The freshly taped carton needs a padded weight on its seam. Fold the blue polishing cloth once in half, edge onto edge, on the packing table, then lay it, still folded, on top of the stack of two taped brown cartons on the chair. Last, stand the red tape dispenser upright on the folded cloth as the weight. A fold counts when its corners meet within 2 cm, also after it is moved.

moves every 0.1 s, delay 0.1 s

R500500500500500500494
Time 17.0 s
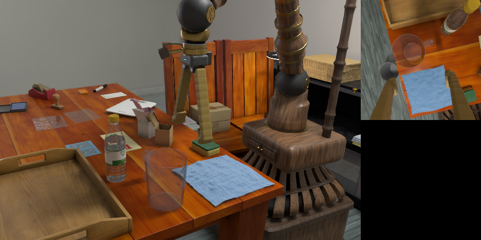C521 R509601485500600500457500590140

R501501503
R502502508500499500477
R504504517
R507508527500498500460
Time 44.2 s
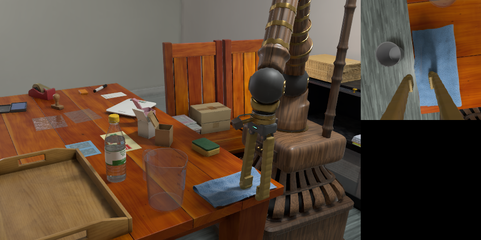C521 R558646481499600501447498585046

R499500503
R498500505500500500472
R497500505
R497501505500500500490
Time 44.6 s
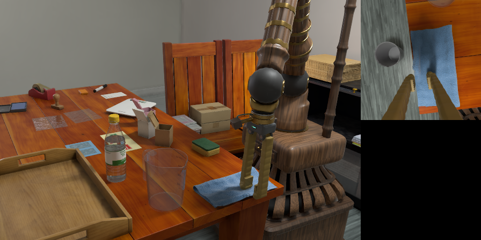C521 R557646483499600501447498585027

R497501505500500500490
R497501504501500500491
R497501504501500500491
R497500505501500501491
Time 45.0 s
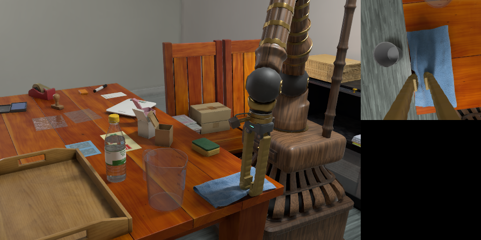C521 R556646484499600502447497585019

R498500505
R498500504500500500493
hold
hold
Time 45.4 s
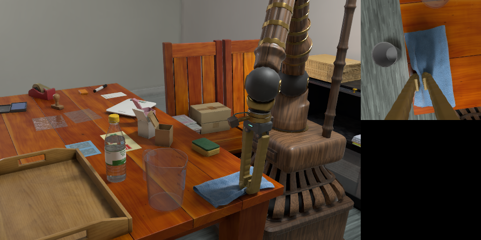C521 R555646486498600503447497584008

hold
hold
hold
R500500500500500500495
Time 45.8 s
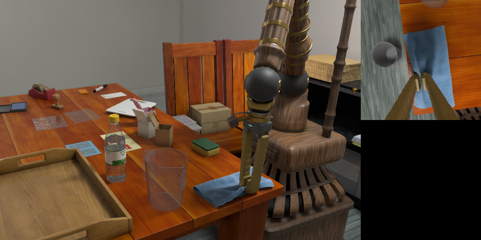C521 R555646486498600503447497584004

hold
hold
hold
R499496502499500500500
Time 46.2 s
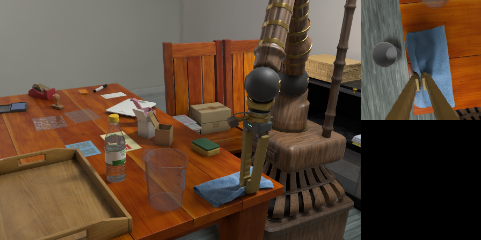C521 R555646486498600503447497584002

R498491503498500499500
R496489506
R495492508499500499500
R495499508
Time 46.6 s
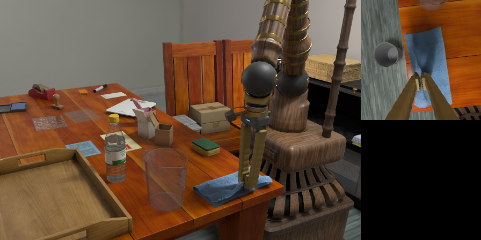C521 R554642488499600500447499585002

R496505507
R498508505
R499508502
R500505500
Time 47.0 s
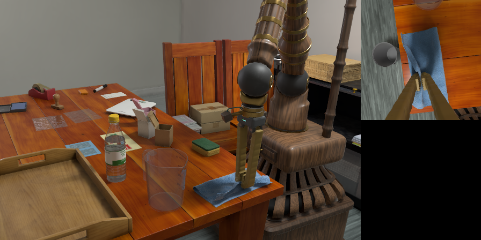C521 R552645490500600500447500584002

hold
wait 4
R500500499500500500512
R501500497500500500526
R503500495
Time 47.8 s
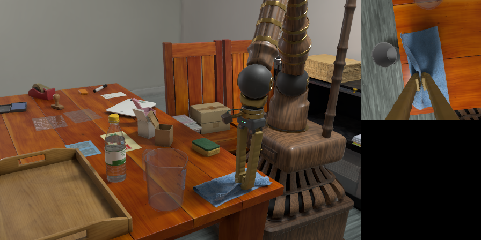C521 R553646490500600500447500584002

R504500494500500500538
R504500494
R504499495
R503499495
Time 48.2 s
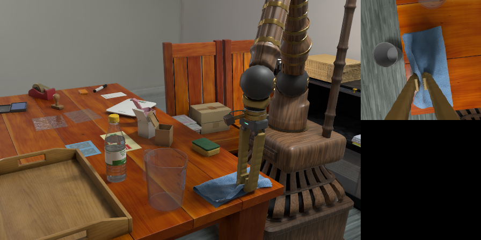C521 R554646488500600500447499585012

R502500496
R502500498
hold
hold
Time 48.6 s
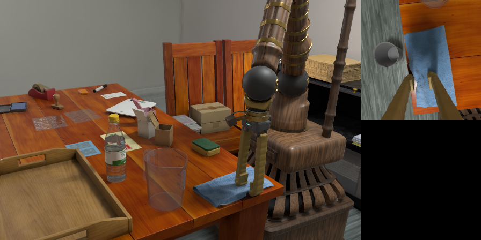C521 R555646486500600500447499584040

hold
R500493500
R500486500500501500500
R500479501500504500500
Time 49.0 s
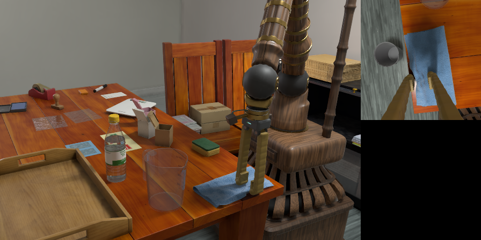C521 R555644486500600500447500585040

R500476503500508499500
R500480504500513500500
R501488505500516500500
R502492505500517500500
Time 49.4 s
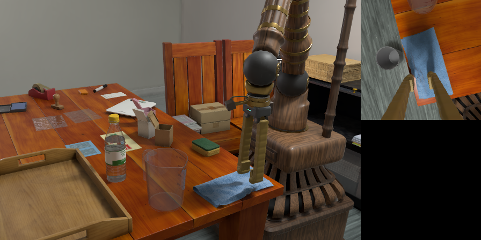C521 R555635488500600500463500593040

R501492506500518500500
R501492506500518500500
R501493506500518500500
R501493506500518500500
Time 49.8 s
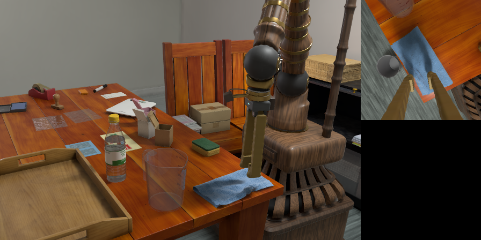C521 R556632490500600500486500599040

R501493506500518500500
R501493506500518500500
R501492506500517500500
R500492505500517500500
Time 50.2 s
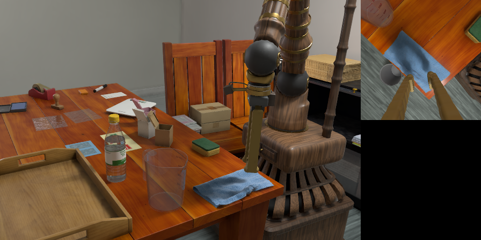C521 R556628493500600500516501599040

R500493505500518499500
R501493506501518499500
R501492506501518500500
R501492506500518500500
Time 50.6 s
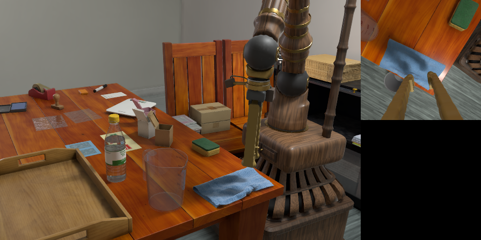C521 R557625495500600500542500591040

R501493506500517500500
R501493505500517500500
R501493505500518500500
R501492506500518500500
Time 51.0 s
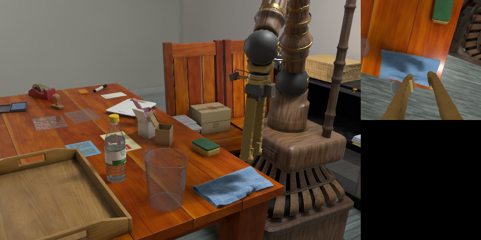C521 R557622497500600500565500576040

R501493506500517500500
R501493506500516500500
R501494505501514500500
R500495503501510500500
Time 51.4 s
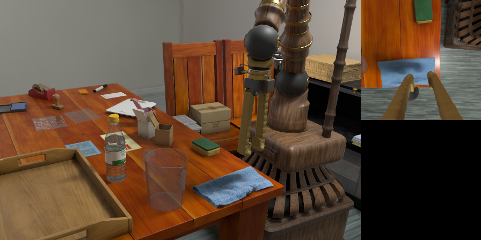C521 R557619500500600500581500558040

R500498502500506500500
R500499501500503500500
hold
hold
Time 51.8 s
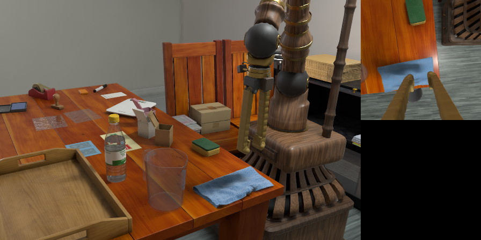C521 R557619500500600500585500553040

hold
R501501500500498500500
R502502499501495500497
R504503498502491500500
R505504497502487499500
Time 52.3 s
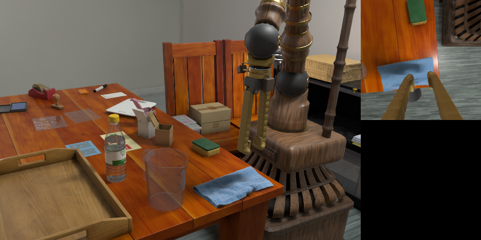C521 R558619500500600501582499558040

R505505496503484499500
R506506496503483499493
R507507496503482499500
R506507495503482499494
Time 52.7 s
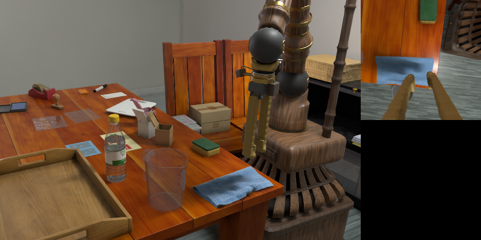C521 R560622498500600505565496575031

R506506495503482499500
R506506496503482499496
R506506496503482499500
R507507496503482499496
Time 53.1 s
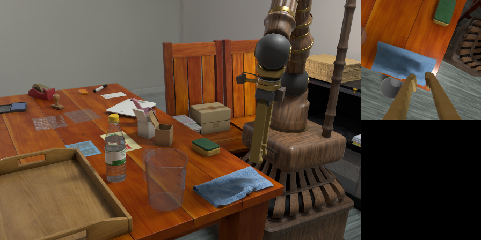C521 R563625496499599510542491590023

R507507496503482499500
R506506496503482499496
R506506495503482499500
R507506495503482499497
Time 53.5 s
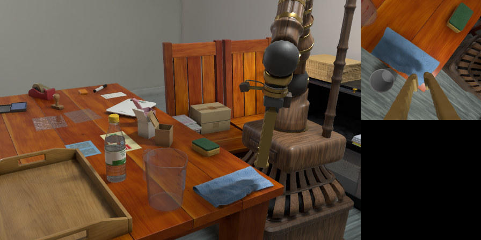C521 R566627495498599514519487597015

R506507496503482499500
R506507496503483499497
R506506496503483500500
R506506496503482500500
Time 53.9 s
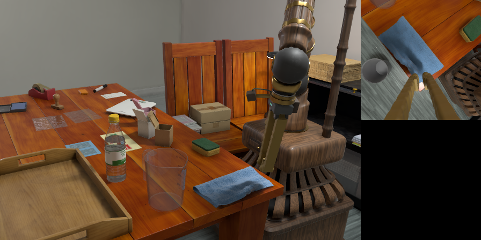C521 R568631493495598518493482598009

R506506496503482499500
R506507495503482499491
R507507495503482499500
R506508496503483499500
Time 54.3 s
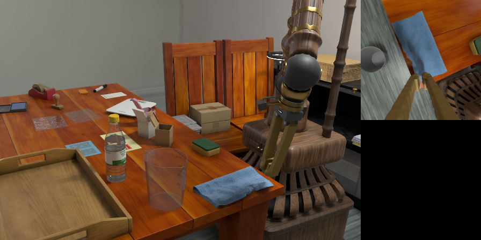C521 R571634491489597521463477590001

R504517497502488499500
R502526499501494500500
R500523501501497500500
R499515501500499500500
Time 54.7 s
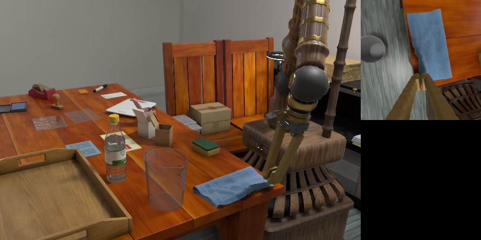C521 R573642490487597522449474582000

R498508503
R497504506
R496501507
R496500507
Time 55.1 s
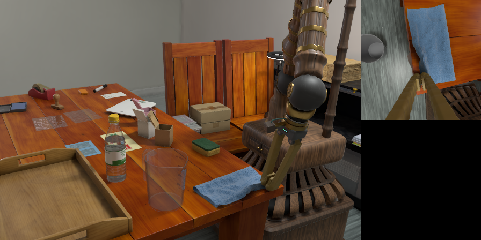C521 R572645491487597522449474582000

R496499506
R496499506
R497500506
R498500505500500500511
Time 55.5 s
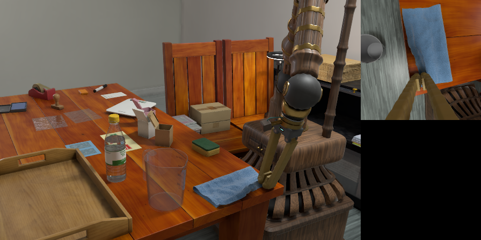C521 R570645494487597522449475582000

R498499504497500498500
R498499503495500497522
R497499503493500496500
R497500505493500496531
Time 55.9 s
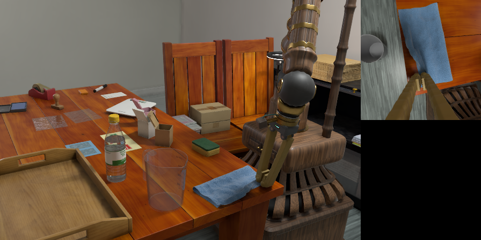C521 R569645495490598517448480583006

R497500506494500496500
R497499505495500497527
R497500506496500498500
R496500506497500499520
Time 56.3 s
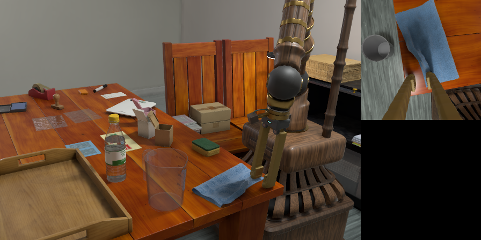C521 R568645498495599509448490585036

R497500505498500499500
R497499505499500499500
R497499505
R498500504
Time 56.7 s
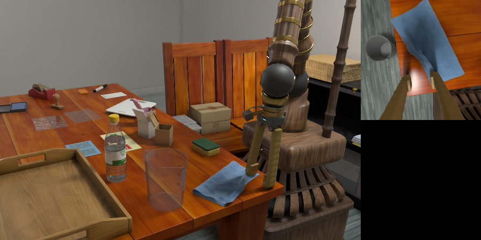C521 R566645500497600505448494585056

R499500502
hold
hold
R500493500
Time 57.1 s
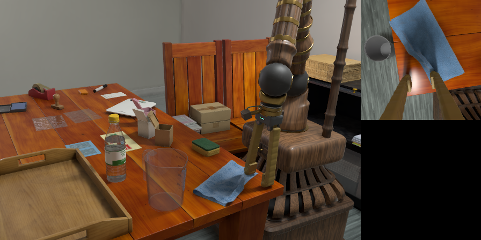C521 R566646501497600505448494585056

R500485500499501499500
R499478500499505499500
R498475500500509500497
R497480500500514501497
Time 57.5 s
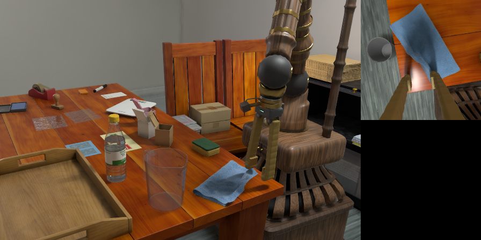C521 R565637501497600505454495589056

R497488501500518500500
R496492501499519500500
R496492500499518500496
R496492500499518500500
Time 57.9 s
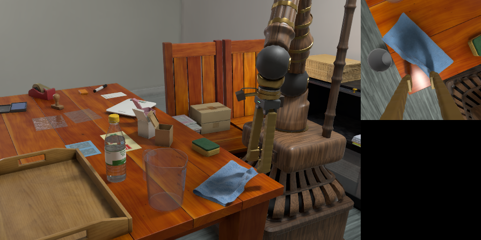C521 R564633501498600504476496597052

R496492500499519500500
R496492500499519500500
R496492500500519500500
R496492501500519501500
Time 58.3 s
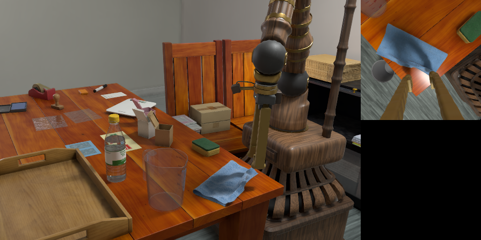C521 R562629501500600503508497600051

R496492501499519501496
R496493500499518500500
R497493500499518500495
R497492501500519500500
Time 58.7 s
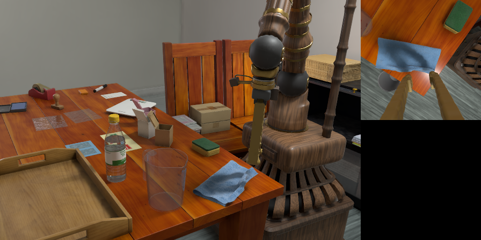C521 R560626501500600503532498595051

R496492501499519500500
R496492500499519500496
R496492500499519500497
R496492500500518501500
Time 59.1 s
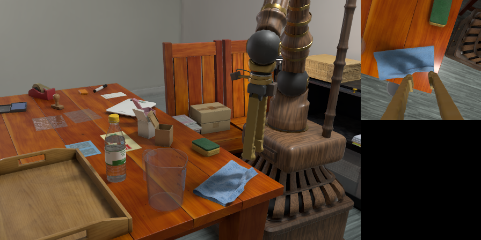C521 R559623501501600501561499579043

R496492501500518501500
R496492500499517500500
R496493500499516500500
R498495500500511500500
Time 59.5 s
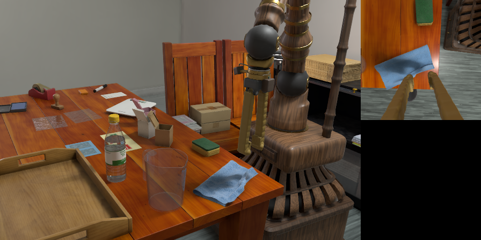C521 R557620501500600500578500563043

R499497500500507500500
hold
hold
hold
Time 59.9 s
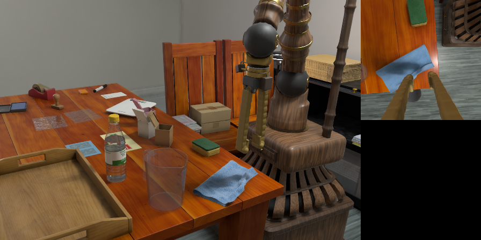C521 R557619502500600500583500555043

R500500501500498500500
R500501501500495500500
R500503502500491500500
R500504503500487500500
R500504504500485500500
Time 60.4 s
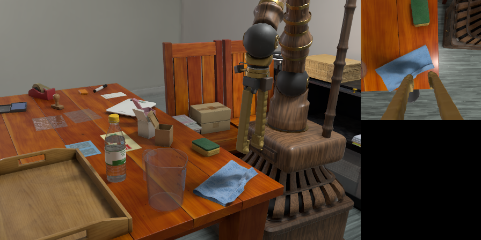C521 R557620502500600500577500563043

R500505505500483500500
R500506505500482500500
R500505505500482500503
R500505504500482500500
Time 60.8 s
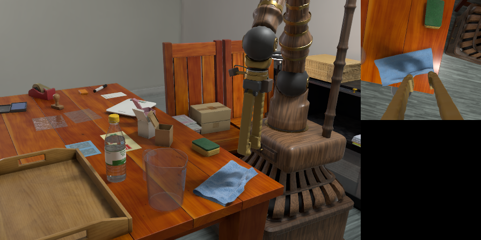C521 R557622504500600500561500579043

R500505504500482500500
R500505505500483500500
R500505505500483500500
R500505504500482500500
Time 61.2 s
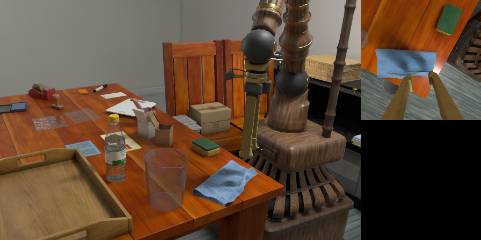C521 R557624506500600500535500594046

R500506504500482500500
R500506505500483500500
R500505505500483500503
R500504504500482500500
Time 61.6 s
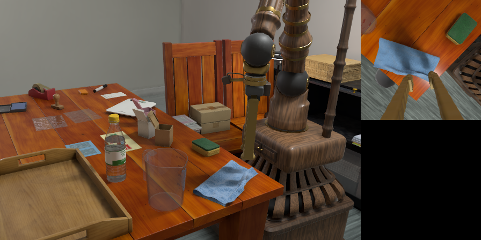C521 R557627508500600500509500600046

R500505504500482500504
R500506505500482500500
R500505505500482500505
R500505504500483500500
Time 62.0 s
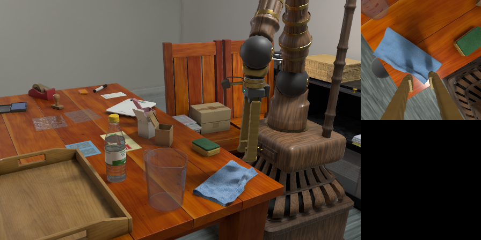C521 R557629510500600500484500599048

R500505504500483500500
R500505505500482500500
R500505505500482500500
R500505504500482500500
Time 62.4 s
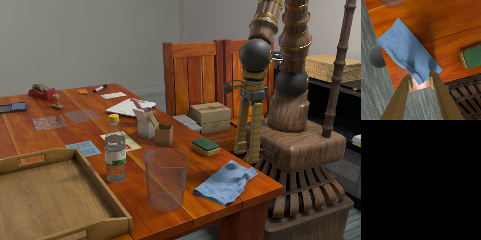C521 R557631512500600500459500591051

R500505504500482500503
R500505504500483501500
R500507505500484501500
R501516503500487500500
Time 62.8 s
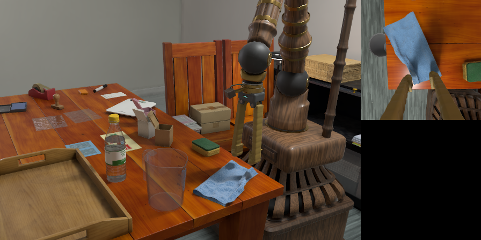C521 R556634514500600500434500575054

R500525502500492500500
R500524501
R500517500500499500500
R500510500
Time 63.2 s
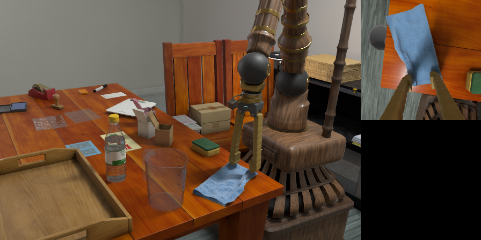C521 R557643514500600500426500567054

R500507500500500500506
R500504501
R499501501500500500511
R499502502
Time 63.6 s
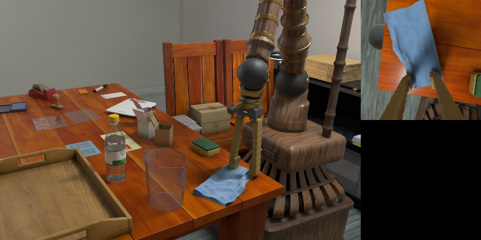C521 R556646514500600500426500567054

R498501502500500500515
R498501502
R497501502500500500506
R497500503
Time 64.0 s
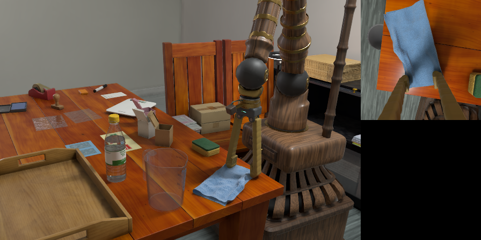C521 R556646515500600500426500567072

R497501503500500500507
R498501502
R498500502
R498500502
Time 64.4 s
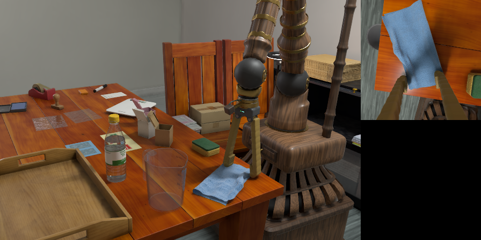C521 R555646516500600500426500567082

R498500502
hold
hold
hold
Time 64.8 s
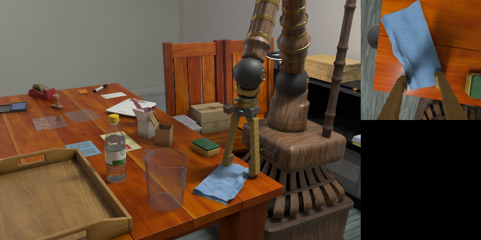C521 R554646517500600500426500567082

R500494500
R500487500500501500497
R500479499500505500500
R499474498500509500494
